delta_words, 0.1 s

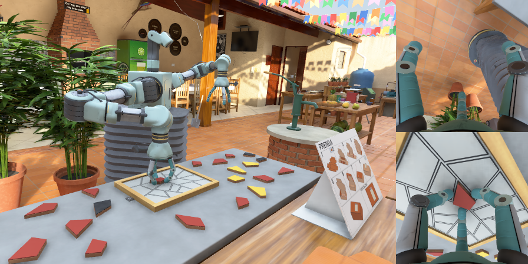R -124 425 982, 0 100 0, 49 0 87, 39, tips 0 -27 147, 25 14 147, -24 14 147. L 154 201 1730, 0 100 0, 19 0 -98, 142, tips 0 82 147, 71 -41 147, -71 -41 147. Base. Camera 454, 1 23 97, 100 -6 0

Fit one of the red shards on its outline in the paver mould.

R up 9 open 1t500500500i500500500m501500500 L right 0 B500500500
